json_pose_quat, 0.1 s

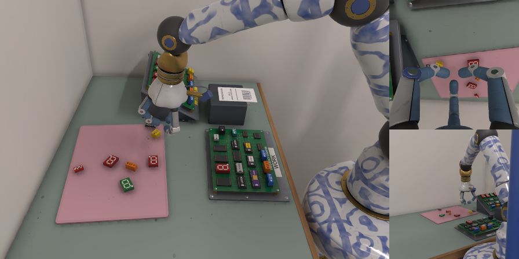R 575 -145 91, 10 -8 -99, 55 83 -1, 19, tips 0 -17 132, 15 9 133, -15 8 132. Base. Camera 534 484 594, -5 -78 -63, -100 1 6
{"arm": {"position": [0.575, -0.145, 0.091], "rotation": [0.060, 0.288, 0.955, -0.024], "gripper": 0.019, "thumb": [0.000, -0.017, 0.132], "index": [0.015, 0.009, 0.133], "middle": [-0.015, 0.008, 0.132]}, "base": [0.000, 0.000, 0.000]}

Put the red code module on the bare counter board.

{"arm": {"position": [0.629, -0.122, 0.089], "rotation": [0.088, 0.208, 0.974, -0.020], "thumb": [0.000, -0.018, 0.132], "middle": [-0.016, 0.008, 0.132]}}
